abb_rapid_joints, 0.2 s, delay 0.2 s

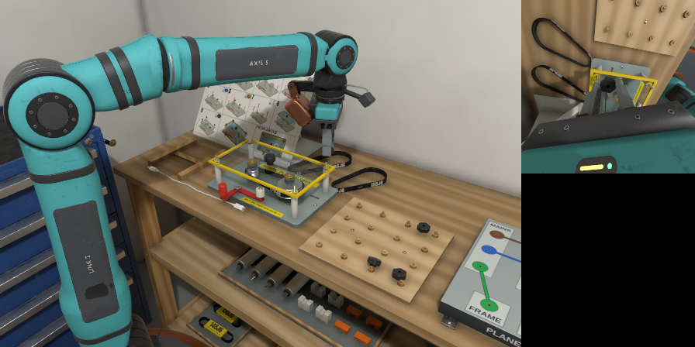R joints 33 -3 99 0 84 -134, 540 -309 156, 0 0 -100, -98 -19 0, 27. Camera -297 -589 612, 75 42 -51, 46 -89 -5
MoveAbsJ [32.8,-2.7,98.8,0.0,83.6,-133.5], vmax, fine, tool0;
g_MoveTo 26.9;

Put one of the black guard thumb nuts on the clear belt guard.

MoveAbsJ [30.5,-0.9,98.6,0.0,82.2,-161.5], vmax, fine, tool0;
g_MoveTo 0.0;
